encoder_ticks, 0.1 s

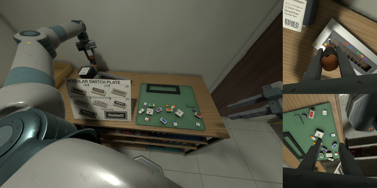R joints 102 63 -97 120 -69 70 -36, 506 -230 283, 0 43 -90, -100 0 0, 46. L joints 99 63 -108 46 -80 85 36, 604 743 206, 0 0 -100, 81 -59 0, 32. Torso joints 770. Base. Head 27 50. Camera 124 36 671, 57 29 -77, 45 -89 0
3214,2762,945,3415,1263,2840,1643,46,3170,2767,822,2573,1137,3018,2455,32,770,0,0,2048,2355,2616

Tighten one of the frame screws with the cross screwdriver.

3213,2762,945,3415,1263,2839,1643,46,3172,2767,819,2572,1138,3018,2909,23,770,0,0,2048,2355,2616
